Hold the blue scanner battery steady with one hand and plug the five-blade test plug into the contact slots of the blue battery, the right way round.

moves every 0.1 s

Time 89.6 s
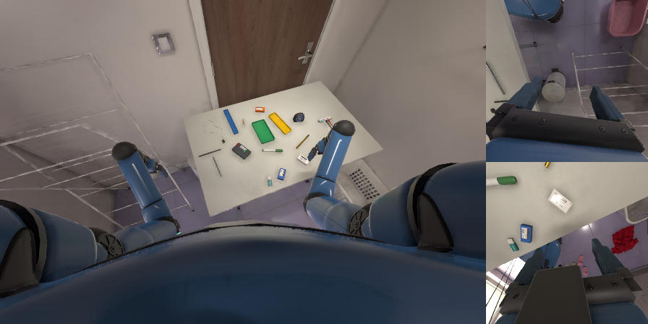C563 R599687352500600500600500508094e567647282 L393687327500600500400500492094e433650262

hold
B501499495
B505498484
B510495469
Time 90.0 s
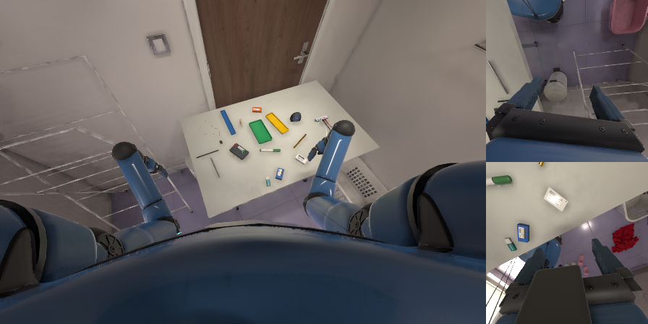C562 R599687353500600500600500508094e567647283 L393687327500600500400500492094e434651261

B514493455
B517491443
B520490436
B521489432
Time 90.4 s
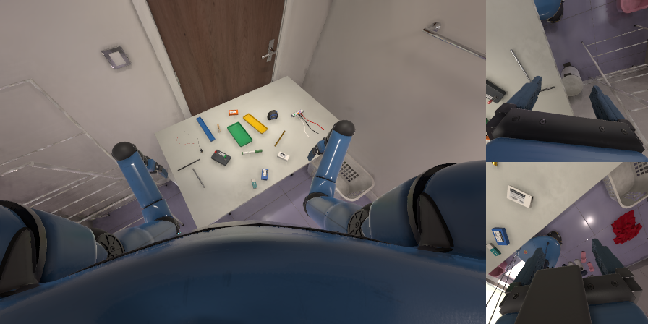C563 R599687352500600500600500508094e565647282 L393687327500600500400500492094e432650258

B520489432
B519489436
L500499498 B517491444
R500499499 B513493455
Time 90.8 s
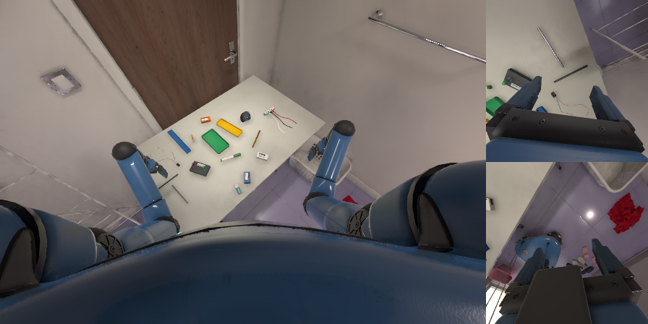C563 R599687352500600500600500508094e565647282 L393687326500600500400500492094e432650259

B509496470
B505498485
hold
hold
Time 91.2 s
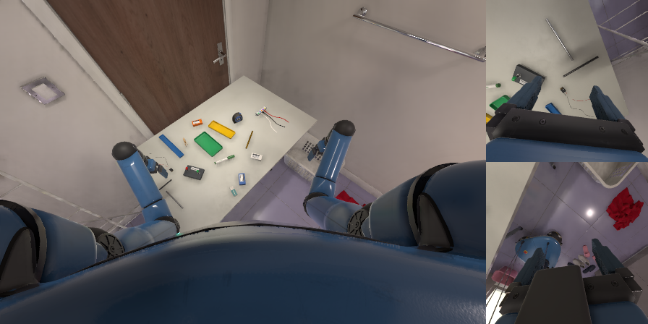C563 R599687352500600500600500508094e567647281 L393687327500600500400500492094e433650261

hold
hold
hold
hold
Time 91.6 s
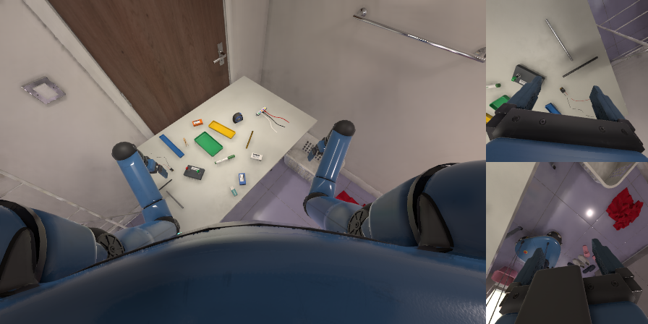C563 R599687352500600500600500508094e567647282 L393687327500600500400500492094e433650261

hold
hold
R494500499501495500468 L499500500500503500460
R488501500501490500500 L499501502500507500460
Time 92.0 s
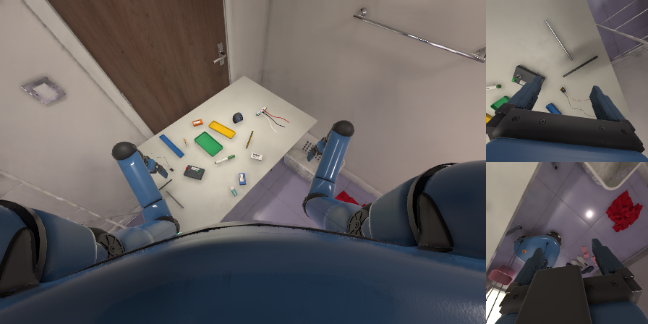C563 R597687352500600501599500514094e566647281 L393687327500600500400500495094e433650262

R480502500502483500500 L500501505500511500460
R473502501503475501500 L499502507500516500500
R466503500503470502500 L498503509500521500500
R462503500503466502500 L498503511500525500460
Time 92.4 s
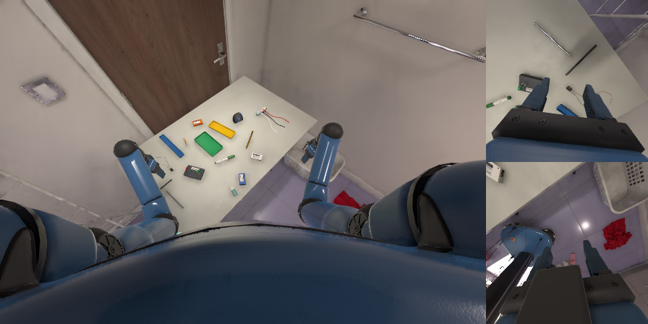C563 R584689352497600504586500551062e562649277 L392689330500600499403500522059e432650264

R460504499503465502500 L498503512500528500469
R460504499503465503500 L498504511500528500500
R460504499503465504500 L499504511501528500500
R460504499502465504500 L499504512501528500500
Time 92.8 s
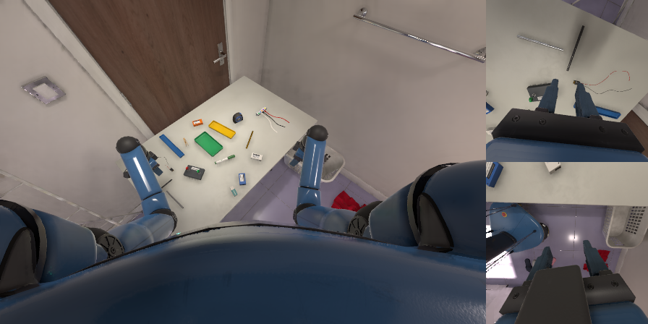C563 R566690352490599505546500589062e558651273 L392691336500600500421500562035e431648268

R460504499501465504500 L499504512500529500500
R460503499501465504500 L498504512500529500500
R460503499501464504500 L498505512500528500500
R460503498500464504500 L498506511500528500500
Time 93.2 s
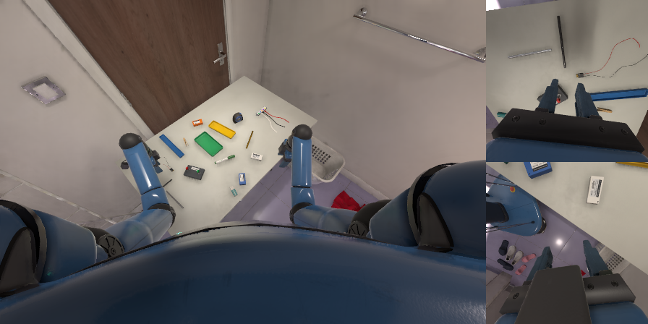C563 R548692352483599499493500600062e555651274 L391693341500600499455501590035e429647272

R461503497499465504500 L498506511501528500500
R461503497499465504500 L498507512501528500500
R461504497498465504500 L498508512500528501500
R462505497497465504500 L498509511500528501500
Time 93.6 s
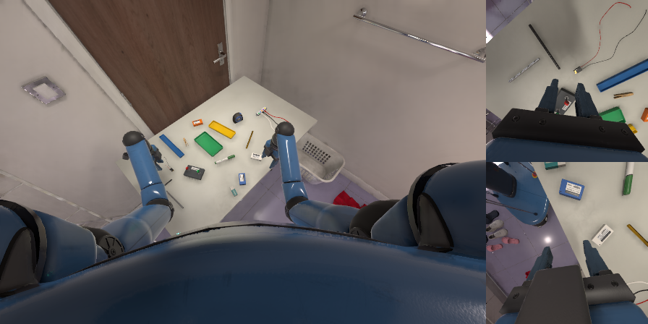C563 R531694350482597486442501581062e551649279 L390696346500600499498500600035e428645276

R462505497497465504500 L498510512500529500500
R462506497497465503500 L498511512500529500500
R463509497497465503500 L498513511500528500500
R463511497497465502500 L498515511501528500500
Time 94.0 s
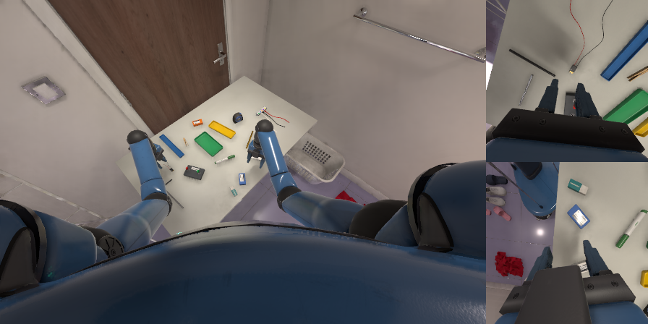C563 R514698349489596473408500539062e544645287 L389702351500600499541501591035e426643280

R464516498497466501500 L499521511501526500500
R466521498497467501500 L499525510500523500500
R474528499497474501500 L499527506500516500500
R483532500498484501500 L499525503501507500500
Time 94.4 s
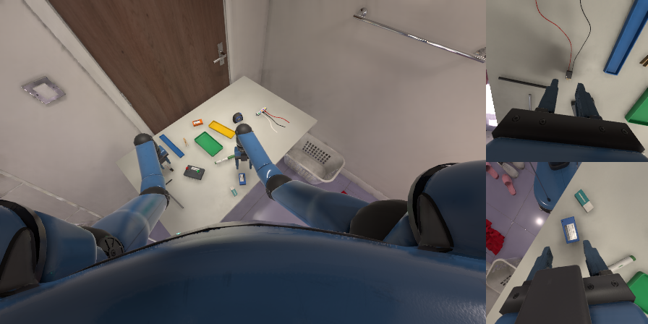C563 R501709348502594466400501495062e533639296 L389714355500600499566500575035e424640285

R492526500500492501500 L500518501501502500500
R498517500 L501510500
R501509500 L501505499
R501503500
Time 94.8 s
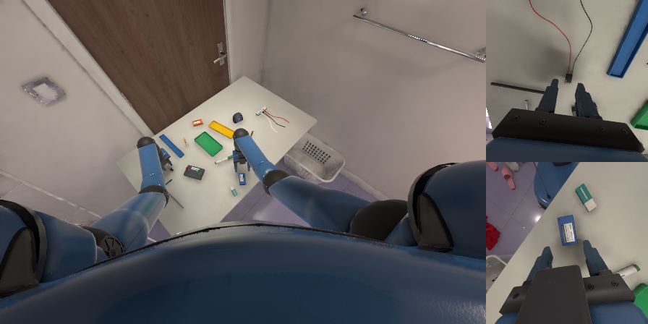C563 R499716348503594466400500491062e530636299 L389718355500600500567500575035e423639286

hold
hold
R500500500
hold
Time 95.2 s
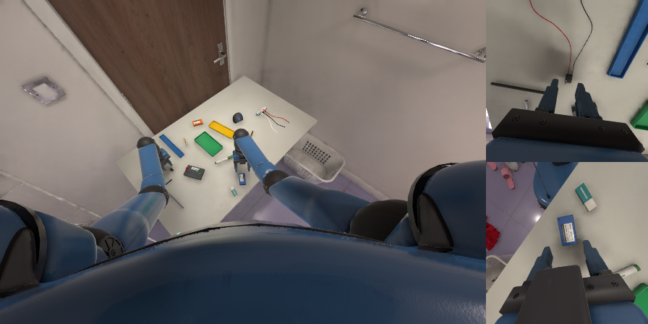C563 R500716348503594466400500491062e530636299 L389718355500600500566500575035e423639286

hold
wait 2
R498507499 L500507501
R497514497 L500514502
R498519495 L500519504500499500500
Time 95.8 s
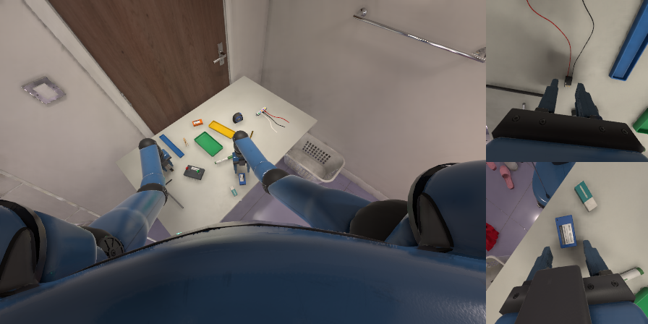C563 R499720348503594466400500491062e530635300 L389722356500600500566500575035e423638288

R499521494 L500521504
R499519494 L501519502
R500515495500500500500 L501514500
R501510496 L500509500
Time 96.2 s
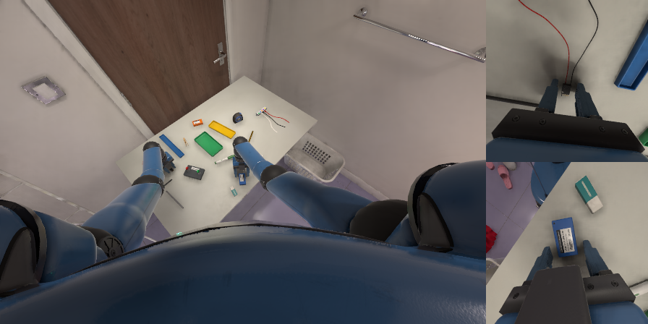C563 R499728345503594466400500491062e528633302 L389730356500600500566500575035e420633293

R500505498 L500505499
R500502499 L500502500
hold
hold
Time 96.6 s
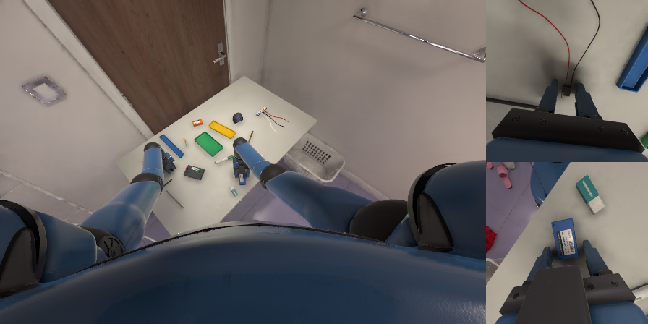C563 R499729345503594466400500491062e527633303 L389731357500600500566500575035e419632295

R500500500
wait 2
R500500500500500500460 L500500500500500500465
R500500500500500500460
R500500500500500500460
hold
R500499500500500500460
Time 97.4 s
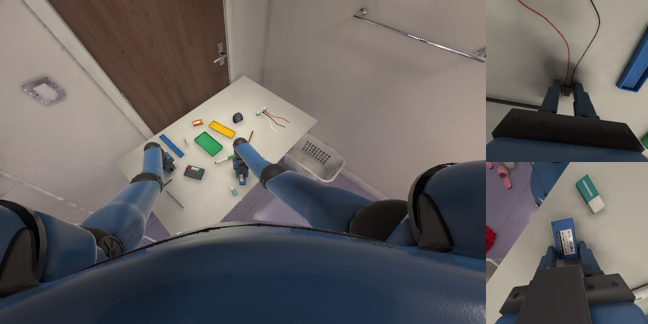C563 R499729345503594466400500491039e527632303 L389731357500600500566500575022e419632295

R500499500500500500461
hold
hold
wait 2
R501498499500505500500 L500493500
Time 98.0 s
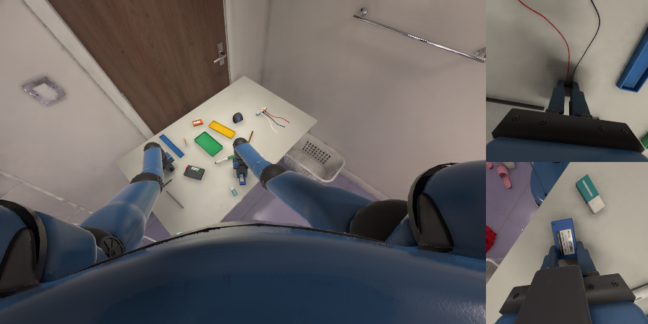C563 R499729345503594466400500492037e527633303 L389731356500600500566500575015e419632295

R502497499500512500500 L500484500
R504497499500521500500 L502470499
R506498498500530500500 L507459499
R506499497500535500500 L525459499
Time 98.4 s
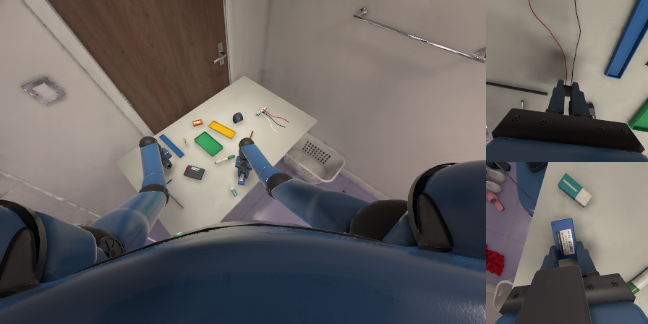C563 R501728344490594468404500529037e533638297 L391717357500600501566500575015e424638287

R506499497500537500500 L543465498499499500500
R506500497500538500500 L555476498
R506500496500539500500 L560486499
R505500495500539500500 L563494498
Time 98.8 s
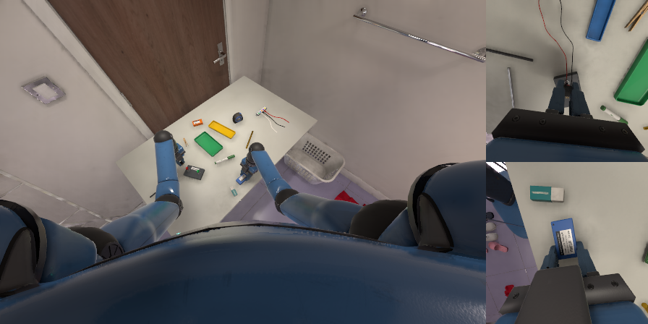C563 R503728343474594479437500578037e541646285 L415707356499600500565501576015e435645279

R503500494500538500500 L563498498
R502500494500538500500 L563500498
R502500494500539500500 L563501498
R501500493500539500500 L563502498500499499500
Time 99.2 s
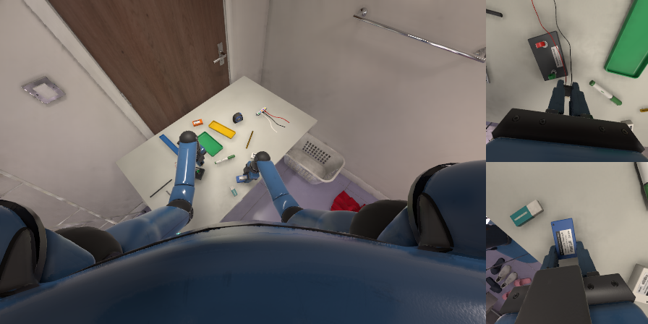C563 R504728340467594497492500600037e547651270 L444708355499600499565501576015e444647276

R500500493500538500500 L563502499
R499500494500537500500 L561504499
R498500494500535501500 L558507499
R498501495501529501500 L550514498
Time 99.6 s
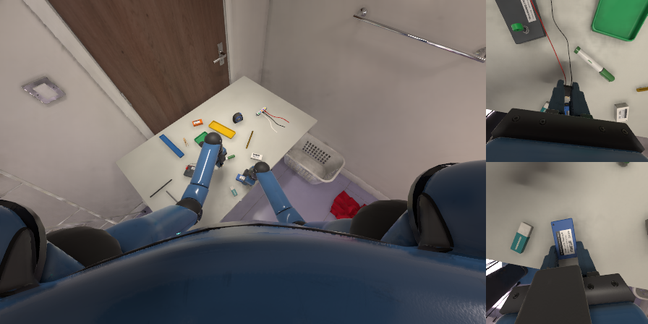C563 R504728337470594515545500589037e550653258 L470710354500600499564501577015e452646276

R498501496500523500500 L541522498
R499501497500516500500 L526529498
R499502499500510500500 L513533498
R499502499500505500500 L507531497
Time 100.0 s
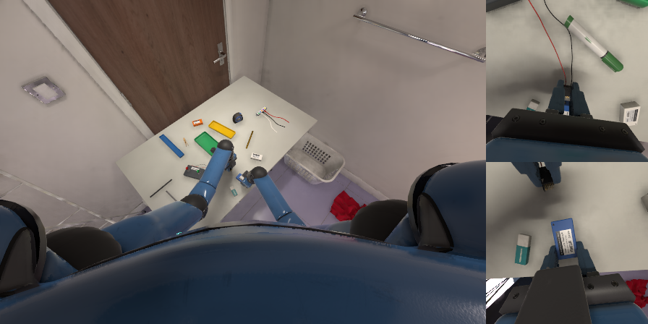C563 R503729337474594522563500577037e551653254 L480723353500600499564501577015e457645280

L506525496
L508516493
L510507491
L509502492
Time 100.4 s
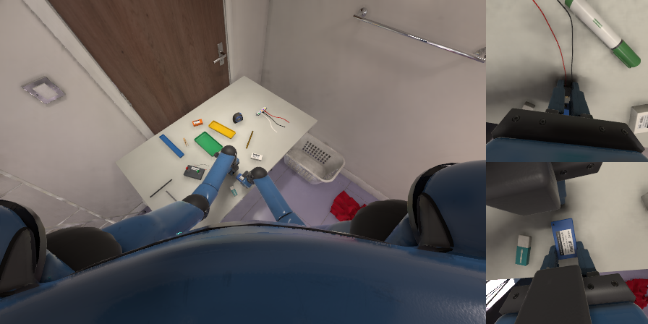C563 R503729336474594522564500577037e552653254 L484730350500600500564500577015e458644280

L506500495
L503500497
hold
hold
hold
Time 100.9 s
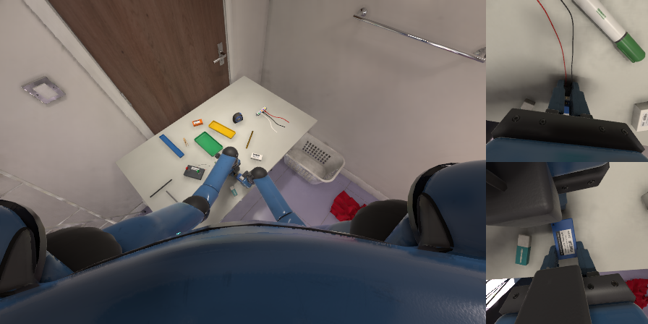C563 R503729336474594522564500577037e552653254 L485730349500600500564500577015e459645278

L500499500
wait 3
L501500498500499500500
L503500497501499501500
L503499496
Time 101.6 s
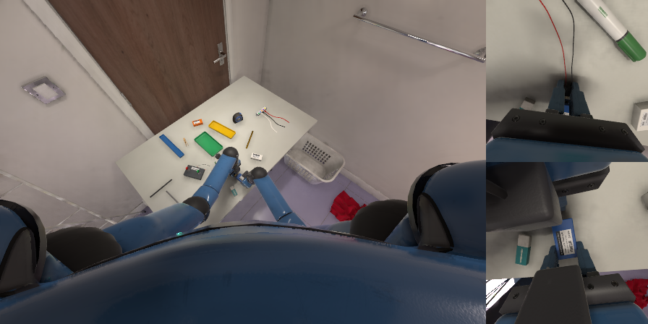C563 R503729336474594522564500577037e552653254 L486730348500600500564500577015e459645278

L503499497
L503500498
L502500498
L502500498
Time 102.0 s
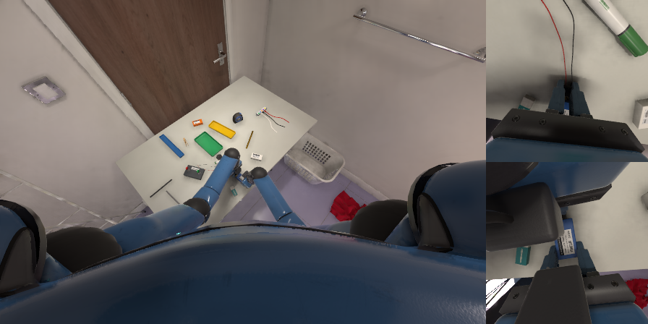C563 R503729336474594522564500577037e552653254 L487729347499600500564500577015e459645277

L502500498
R499500501 L502500498
R499500501500500500500 L503500498499500499500
R498501502 L503500498
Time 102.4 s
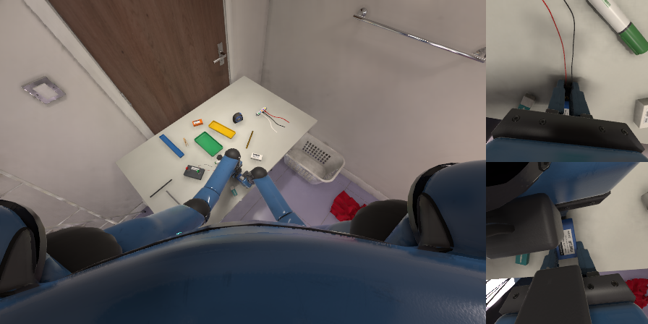C563 R503729336474594522564500577037e552653254 L487729347499600500564500577015e459646276

L503500498
hold
hold
hold
R497501503 L504500497
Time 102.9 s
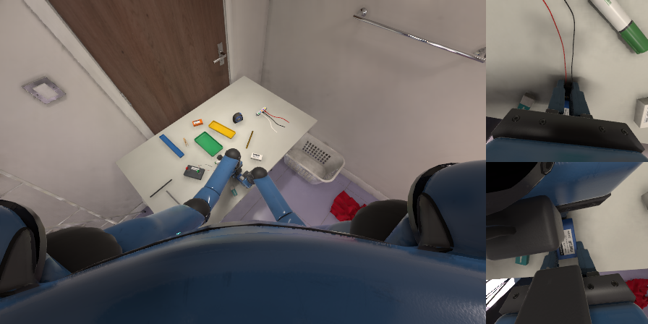C563 R503729336474594522564500577037e552653254 L487730347499600500564500577015e459646276

L505500496
R496501504 L507500494499500498500
R495501505501500501500 L507500494
R494501505 L507500494
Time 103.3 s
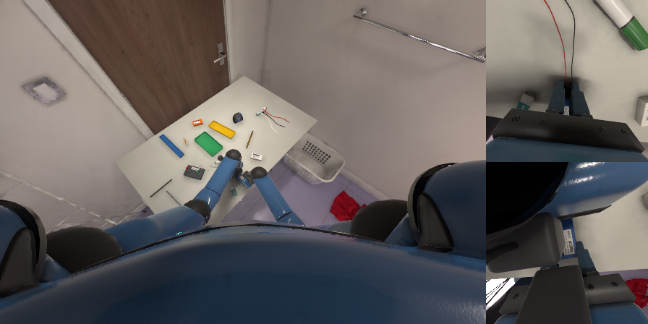C563 R503729337474594522564500577037e552653254 L488730346499600501564500577015e459646276

hold
R496501504501501501500 L504500497
R497500503 L503500498
R499500502500500500500 L501500500499500499500
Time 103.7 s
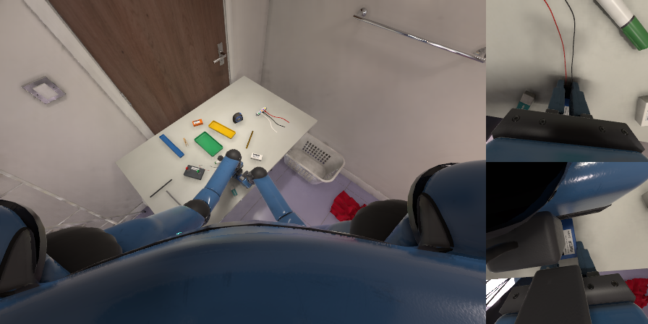C563 R503729336474594522564500577037e552653254 L489730346500600501564500577015e459646276

R500500500 L499499501500500500500
hold
R501500499
hold
L499500501
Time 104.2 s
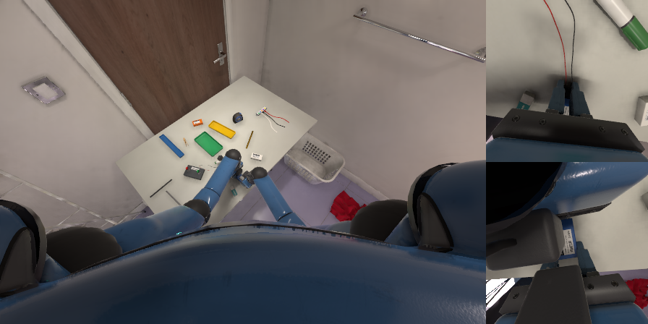C563 R503729336474594522564500577037e552653254 L488729346500600500564500577015e459646275

hold
hold
R500499500 L500500500500500500500
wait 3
R500500500500500500519 L500500500500500500517
hold
hold
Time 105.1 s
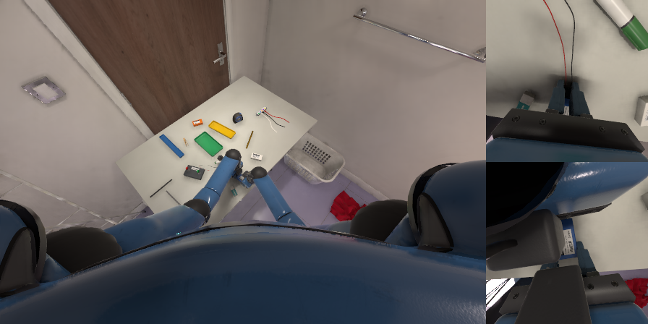C563 R503729337474594522564500577037e552653254 L488730346500600500564500577015e459646276

hold
hold
hold
R501497499 L500497500
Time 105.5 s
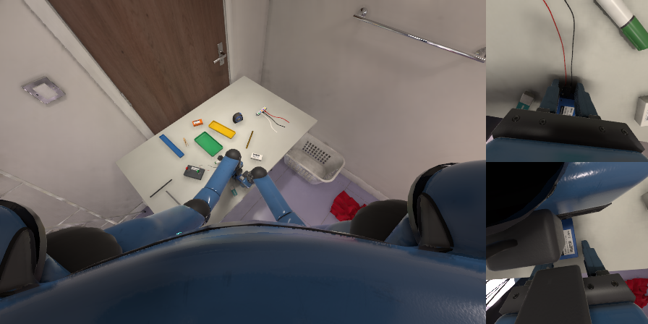C563 R503729336474594521564500577056e552653254 L488729346500600500564500577032e459646276

R503492497 L499491500
R506484495 L497482502500500501500
R509472493 L493470506
R511464490 L490463508
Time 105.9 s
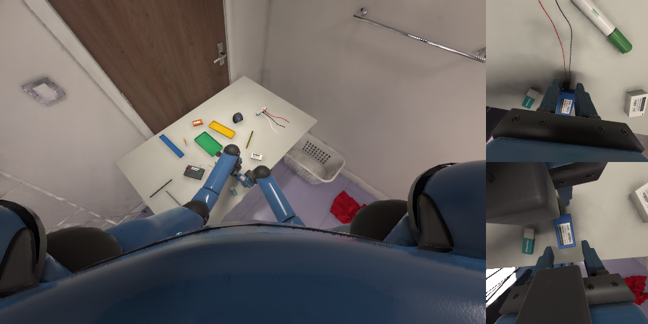C563 R507719334474594522564500577056e554653250 L486719348499600500564500577032e458646274

R510463490 L487463509
R509468492 L487470509
R506478495 L491480508
R503488498 L495488505
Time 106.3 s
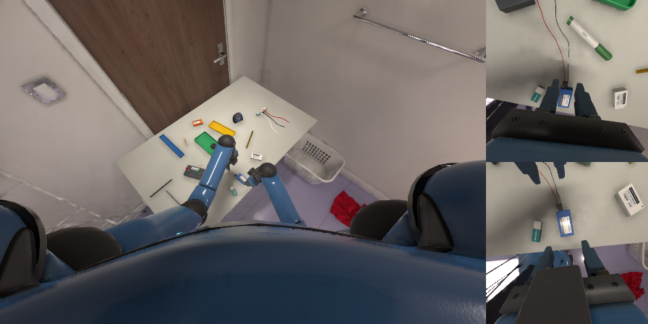C563 R510707331474594522564500577056e556653245 L482708352499600500564500577032e457646276

R501495499
hold
hold
R500500500 L500499500
hold
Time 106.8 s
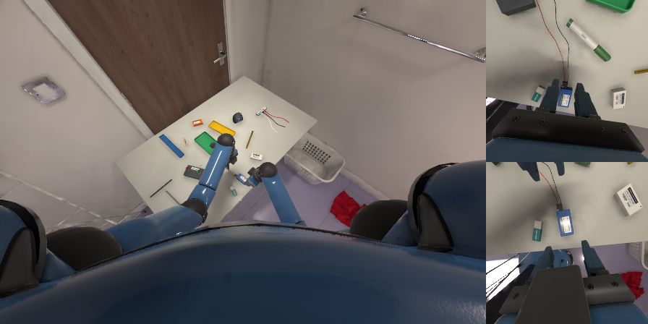C563 R510707331474594522564500577056e556653244 L481707352499600500564500577032e457646276

hold
hold
hold
hold
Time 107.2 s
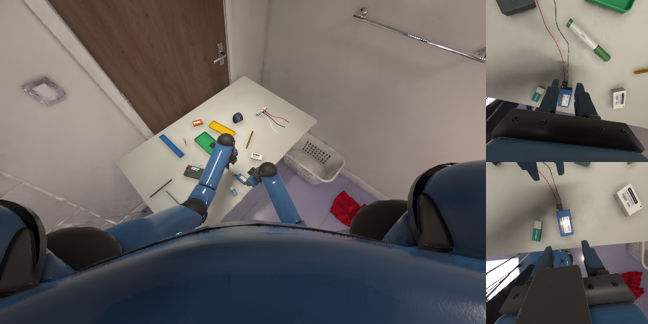C563 R510707331474594521564500577056e556653244 L481707352499600500564500577032e457646276

hold
hold
hold
hold
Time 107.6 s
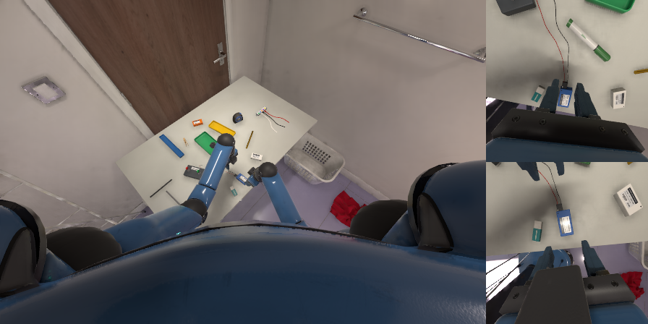C563 R510707331474594522564500577056e556653244 L481707352499600500564500577032e457646276

done
